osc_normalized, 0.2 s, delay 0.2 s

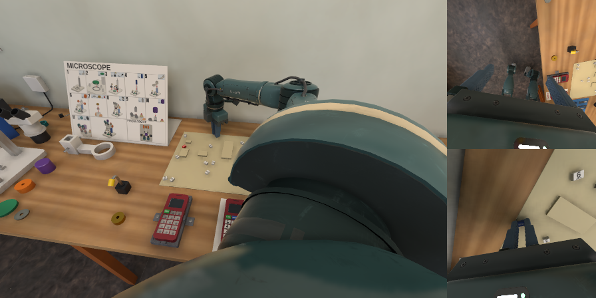R 439 -572 800, 0 0 -100, -92 40 0, 14. L 471 96 1120, 0 0 -100, 0 -100 0, 110. Base. Head -57 43. Camera 75 -69 1286, 40 -61 -68, -84 -55 0

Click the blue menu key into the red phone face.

[-0.006, 0.015, 0.115, 0.000, 0.000, 0.000, 0.84, 0.000, 0.000, 0.000, 0.000, 0.000, 0.000, -1.00, 0.000, 0.000, 0.000, 0.000, 0.000]
